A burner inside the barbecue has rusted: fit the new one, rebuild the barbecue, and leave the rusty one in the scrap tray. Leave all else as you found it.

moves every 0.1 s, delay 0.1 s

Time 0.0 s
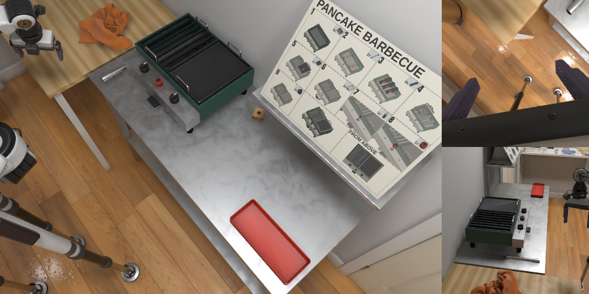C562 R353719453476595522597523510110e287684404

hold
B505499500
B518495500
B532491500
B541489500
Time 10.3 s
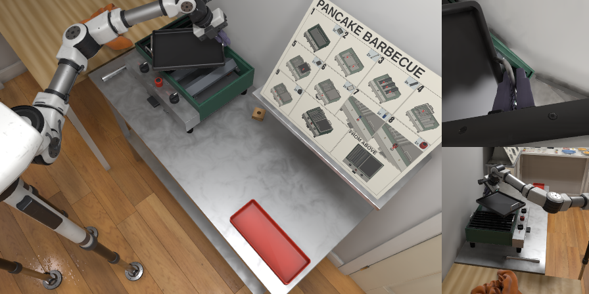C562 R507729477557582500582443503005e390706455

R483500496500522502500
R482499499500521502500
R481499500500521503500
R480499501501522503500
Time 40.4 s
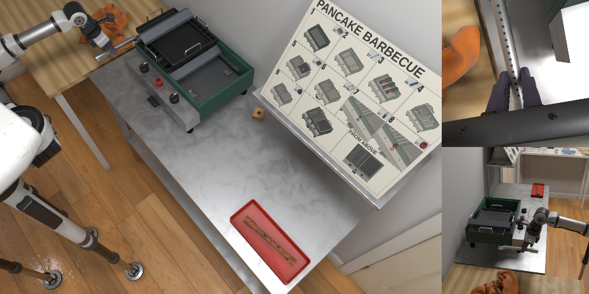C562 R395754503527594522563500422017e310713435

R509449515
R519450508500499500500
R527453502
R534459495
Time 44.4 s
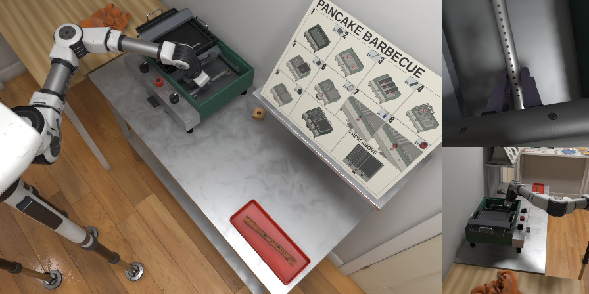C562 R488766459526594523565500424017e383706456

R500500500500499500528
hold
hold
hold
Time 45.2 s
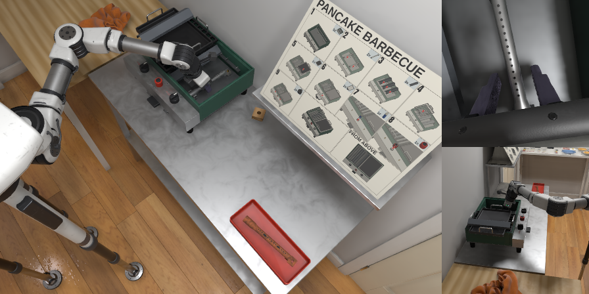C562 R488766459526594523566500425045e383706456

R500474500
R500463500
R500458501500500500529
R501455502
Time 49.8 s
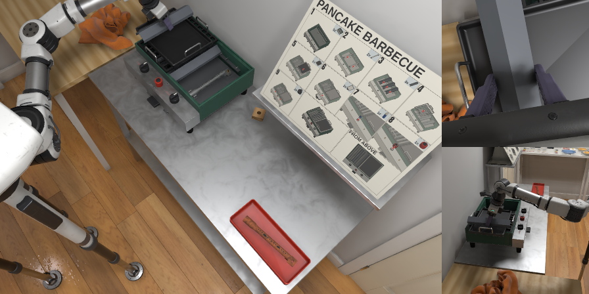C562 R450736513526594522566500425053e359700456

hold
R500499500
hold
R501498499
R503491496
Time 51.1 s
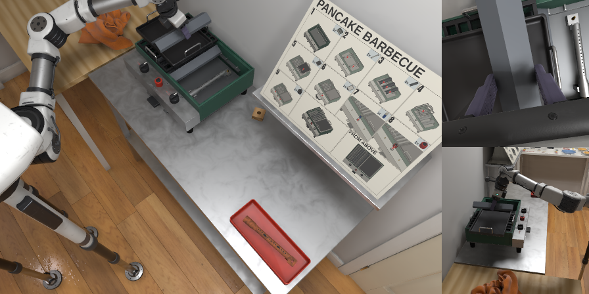C562 R472729488525594523566500425053e371693454

R535500460e526499498
R535500460500501499500
R533500462
R527506467500500500500
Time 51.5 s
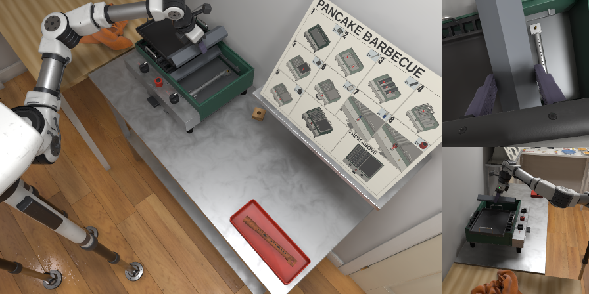C562 R487730471526594522565500424053e383692453

R521514475
R512525486
R505533494
R501535498
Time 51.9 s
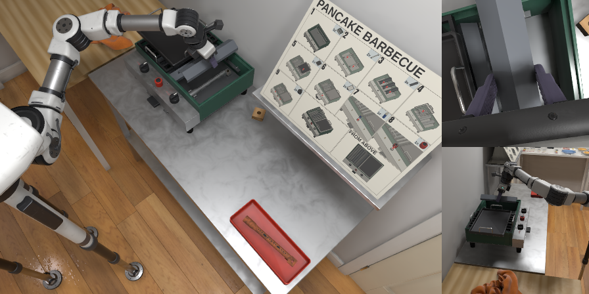C562 R493740464526594522566500425053e388696453

R499532500
R498524500503500502500
R499517501506500505500
R499513500507501506500
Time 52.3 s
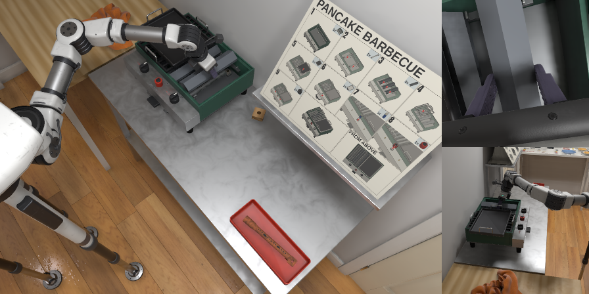C562 R493751464522594527566506425053e389699454

R499512501507500506500
R499510501505500505500
R500508500503500503500
R500506499
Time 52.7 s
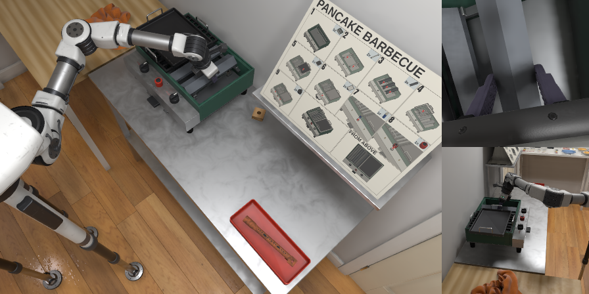C562 R493756465516593534565516425053e393699453

R500505498
R501503498
R503501497498500498500
R502501497495500495500
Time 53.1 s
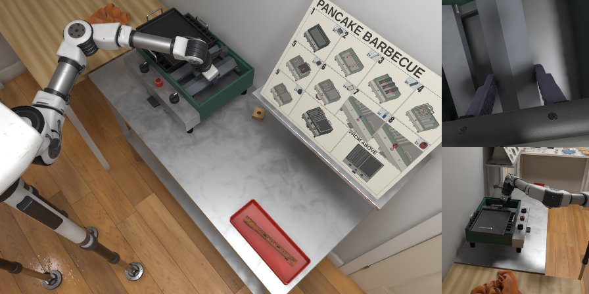C562 R493758464517593533565515425053e393700453

R501503499492500493500
R500503499492500493500
R500502500495500495500
R500501500498500497500
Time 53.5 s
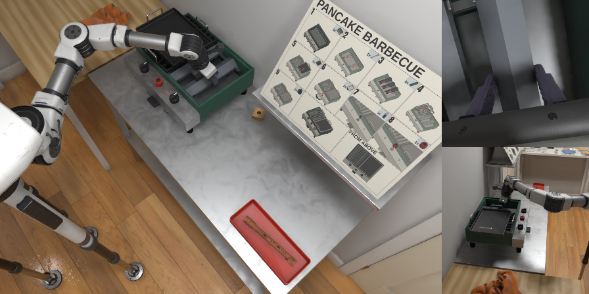C562 R493759464525594523566501425053e388704455

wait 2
R501501500500500500520
hold
R500501500
hold
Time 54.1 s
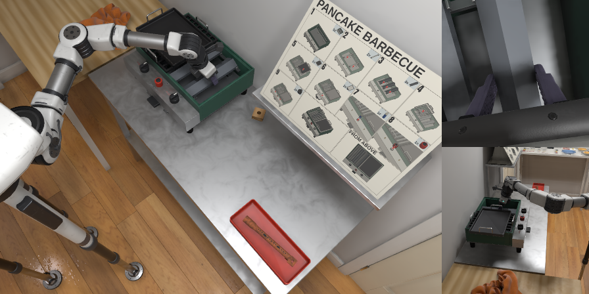C562 R493759464525594522566500425054e388704455

hold
hold
R500493500
R500480500
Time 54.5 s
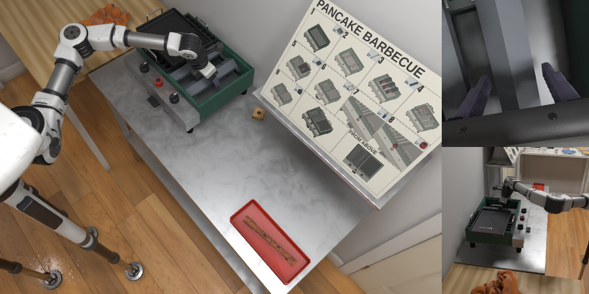C562 R493759464526594522566500425073e388704455

R500467500
R500459500499500499500
R499455501496500498460
R496452503490500497460
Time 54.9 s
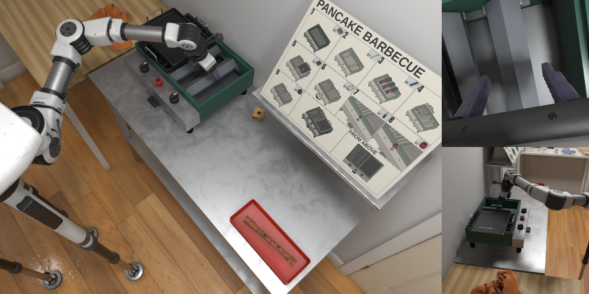C562 R493747463526594522566499424073e388699454

R492452508483501494460
R486457516478502492500
R479469525474503491460
R475483531472504490472
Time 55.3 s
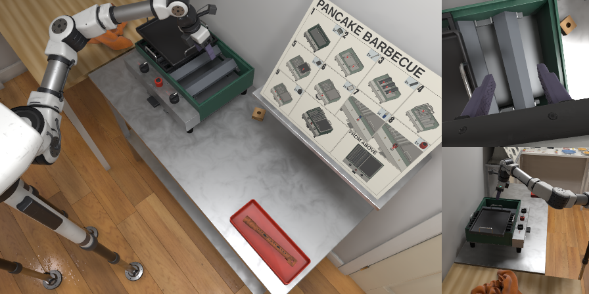C562 R489726467534594500563477426054e384697454

R473498533471505489500
R473510531472506489500
R476517525475506490500
R482518518481506492500
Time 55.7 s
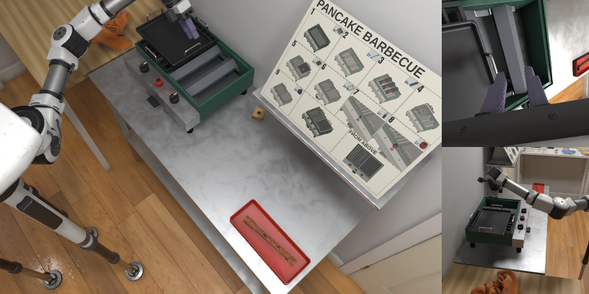C562 R477724482547576455549435442026e381712457

R489513510488504494500
R496506503
R499502501499500500500
hold
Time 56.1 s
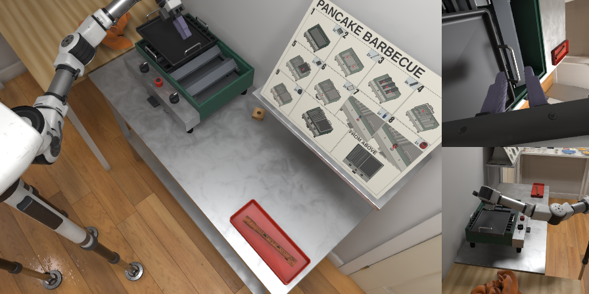C562 R473729486550564442541423451026e383717457

hold
R504506494500500500485
R508511488
R510512487
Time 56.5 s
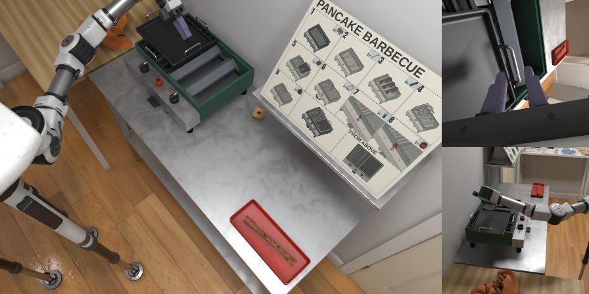C562 R474731484550564442541423451026e382719458

R509511489
R508511490
R507510491
R508509491
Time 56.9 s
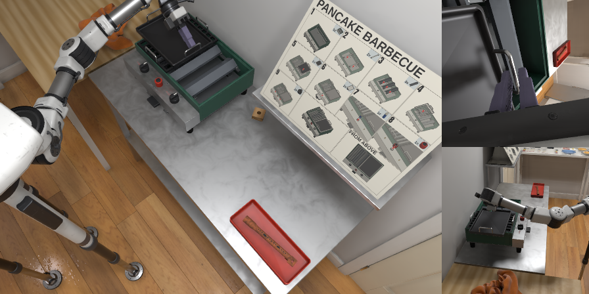C562 R477735479550564442541423451011e381722458

R508510491
R508510491
R507509492
R504505495
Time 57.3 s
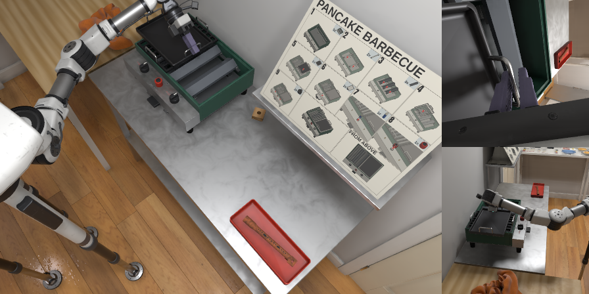C562 R481740475550564442542423451011e381725458

hold
R500500500
hold
R500500500500500500489
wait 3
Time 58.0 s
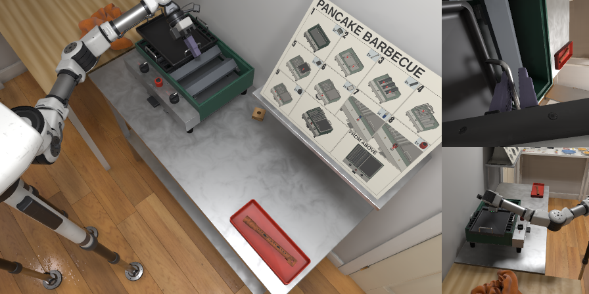C562 R482741475550564442542423451006e381725458

hold
hold
R499499500500500501500
R499499501503500503500
R498498502506500506500
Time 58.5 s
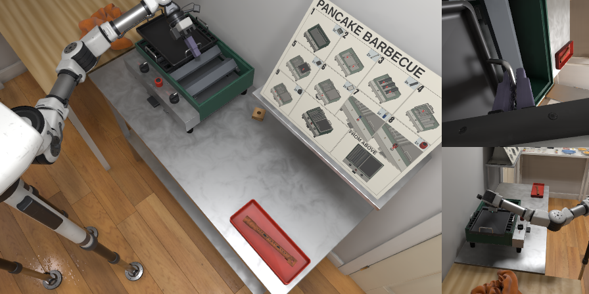C562 R482741475549565442541424450005e381726458

R497496503509499509500
R496495503511499510500
R497493503510500509500
R498489502508500508500
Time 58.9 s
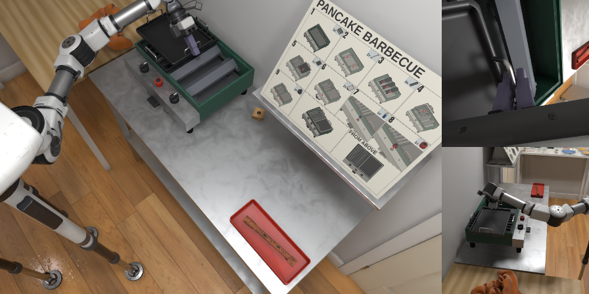C562 R480739476540579453551438440005e383717457

R498483502506500506500
R498478502505500504500
R498482501504500503500
R499491500504500503500
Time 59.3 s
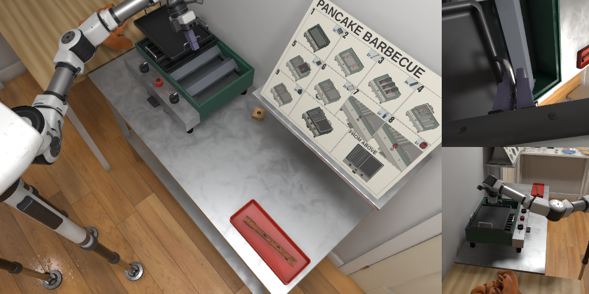C562 R480732476537582457553443437005e385711457

hold
hold
R505493501503497502500
R511489501502494502500
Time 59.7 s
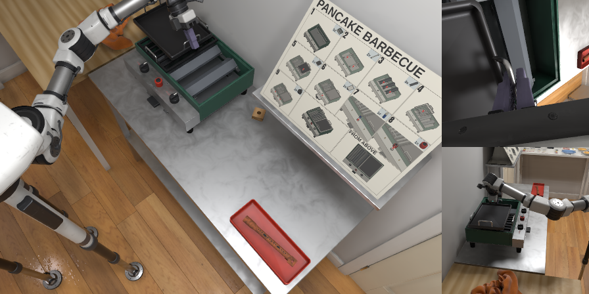C562 R481731476537583458555444438005e385710457

R518490500502489501500
R524494501503485501500
R526497501503482502500
R527497500503479502500
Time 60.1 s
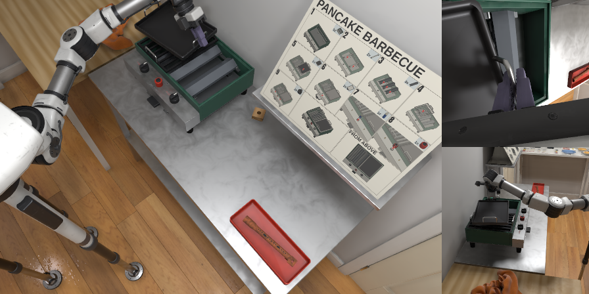C562 R491729477546582467566443451005e388708456

R524497498503478502500
R519496498502479502500e501497499
R516497499502479502500e499496498
R516498499501479502500e501489497
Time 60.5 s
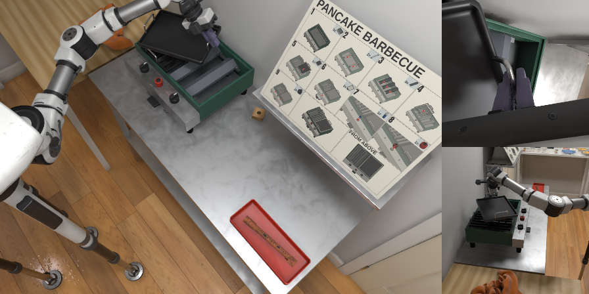C562 R501729476555582485578443476005e387707456

R514498501501479503500e505485496
R513496503501479504500e508483495
R513498505501479503500e510483494
R513498506501479503500e512481492
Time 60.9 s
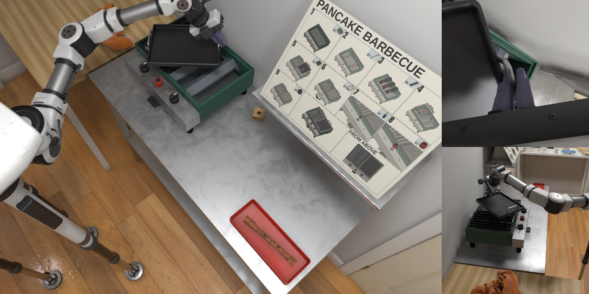C562 R508728477558582504581442503005e389702455

R513498508500479503500e516482491
R512497509500479504500e520484490
R511498509500479504500e522485489
R511498509500478503500e521487488
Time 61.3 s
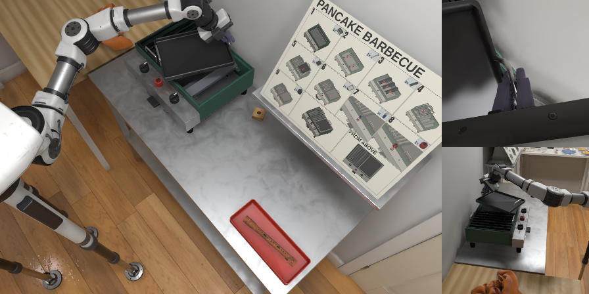C562 R514728481553581523576442528005e395696452

R510498510499479503500e524490488
R509500509499481503500e525492487
R505508507499485505500e523496488
R502515504500489506500e520501491
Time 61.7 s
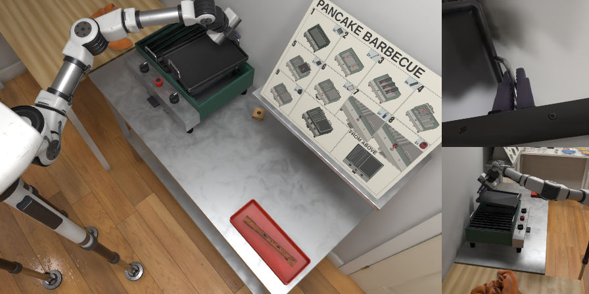C562 R519729485546581537566442547005e402693448

R499520501500494508500e516504493
R498521499499498508500e513506495
R498513499497499507500e508506497
Re506502497
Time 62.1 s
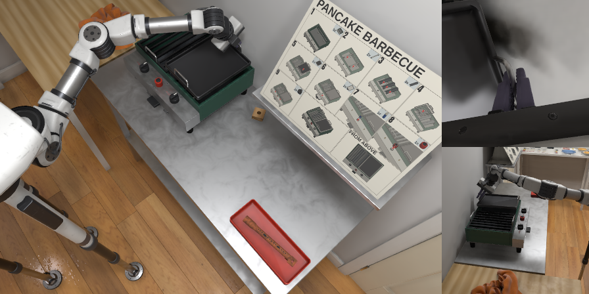C562 R519738486536583542566445551005e408695446

hold
R498498499497500502500
hold
R498498499497500503500
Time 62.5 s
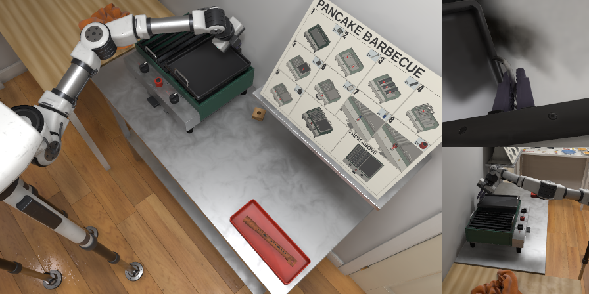C562 R519739486535585540567447553005e409696446

hold
R499498498497500502500
hold
R498499499
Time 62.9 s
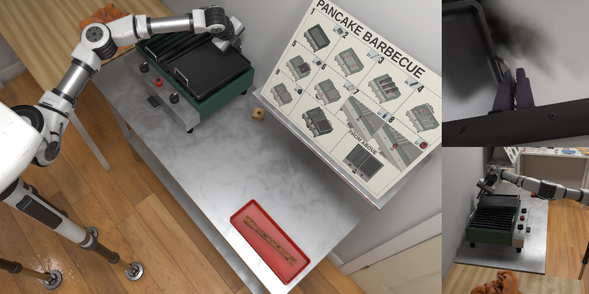C562 R519739486535585539567448553005e410696446

R498501500498500503500
R498504500
R499507499
R499508499
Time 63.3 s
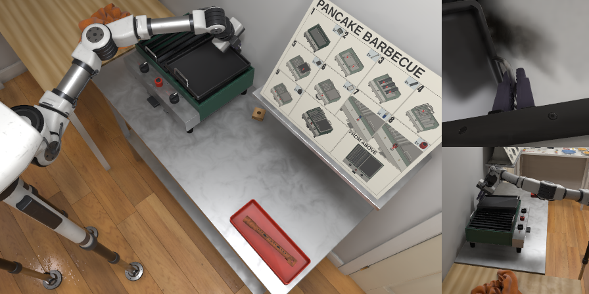C562 R519741486535585539567448553005e410697446

R502505498
R505502498498500502500
R503502498497500498500
R500503500496500494500
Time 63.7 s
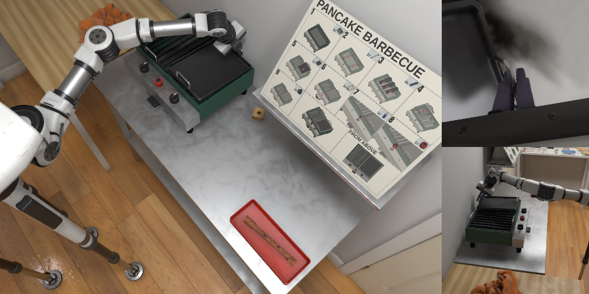C562 R521744486537585538566447554005e410699446

R499502501500500492500
R500500502504500492500
R502497504508500491500
R503496504510500488500e480496505
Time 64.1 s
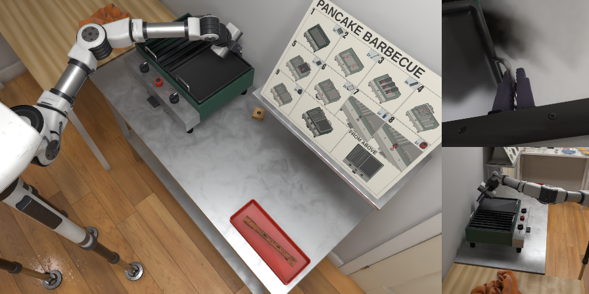C562 R521744487548577543558436550005e403699450

Re485496504
R501499501502500497500
hold
hold
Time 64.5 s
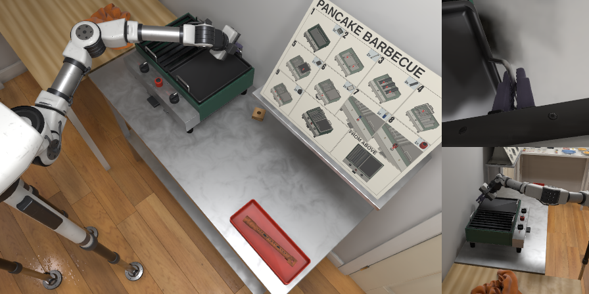C562 R521744487554570547553429546005e400698451

R501498501504500494514
R502496501507500492506
R501497500505500494500
R501499499502500496500
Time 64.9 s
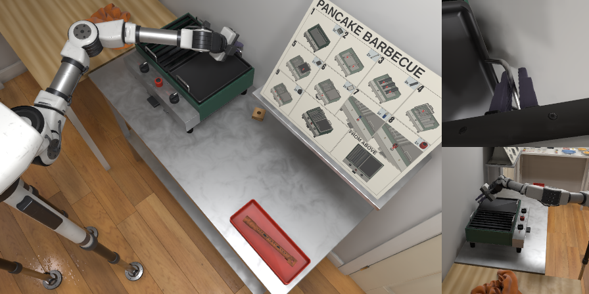C562 R522742488559563551548422541018e398699451

R500501500501500498500
R499499500
R493494495
R487487488499500501500e488493502
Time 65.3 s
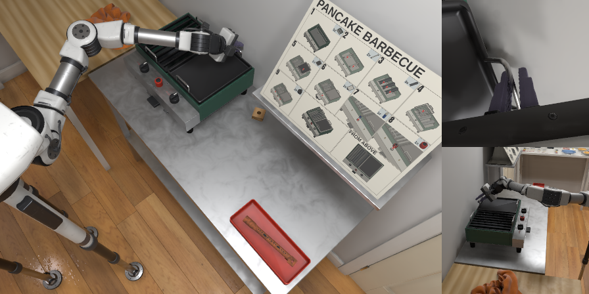C562 R521741487560560552545420540011e395698452

R484483485499500502500e485496503
R483482485498500502540
R481482483496500504540
R478479481494500507540e489488499
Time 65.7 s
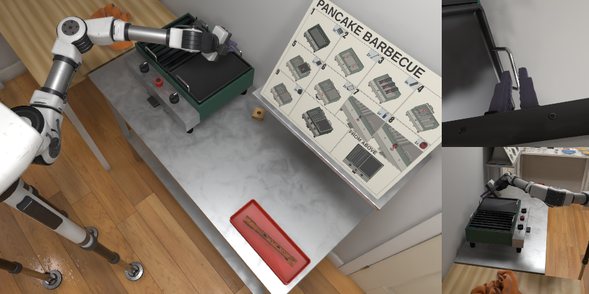C562 R514735481558563551548422542011e390696453

R473476477491499510540e489493500
R469474473489499512540
R468473473488500513540
R470473473489500513539e497491497
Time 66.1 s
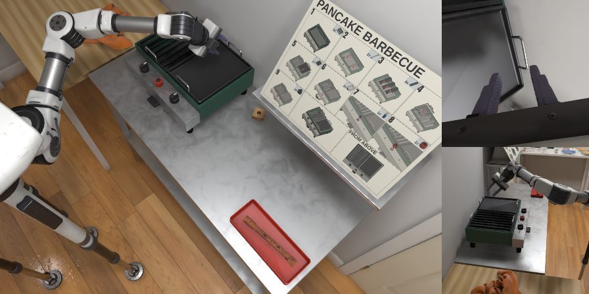C562 R500722469546579540560439553055e384688452

R475478478491500511500e500498499
R482486484493500508500e501497499
R490492492496500505500
hold
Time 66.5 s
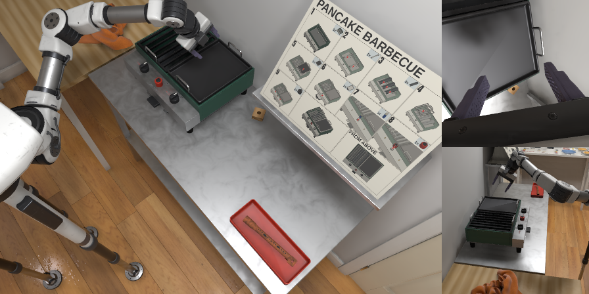C562 R492715461536588532566452558080e383687451

hold
hold
hold
hold
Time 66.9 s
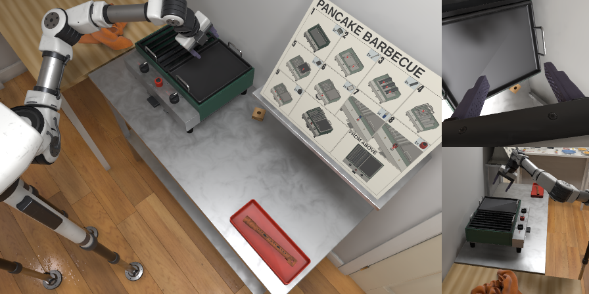C562 R491715462535588531566453558080e384687451

hold
hold
hold
hold
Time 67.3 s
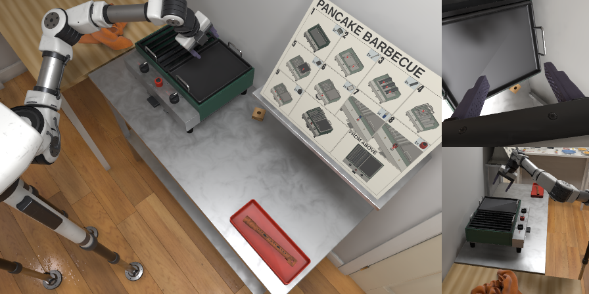C562 R492715462535588531566453558080e384687451

hold
hold
hold
hold
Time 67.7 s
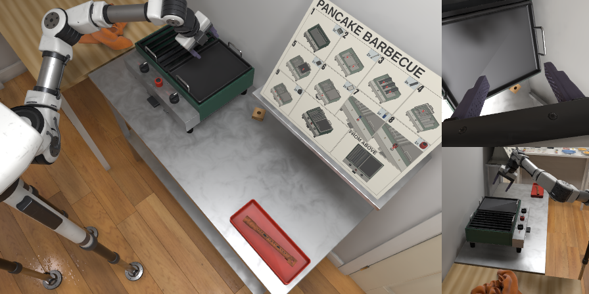C562 R492715462535588531566453558080e384687451

done
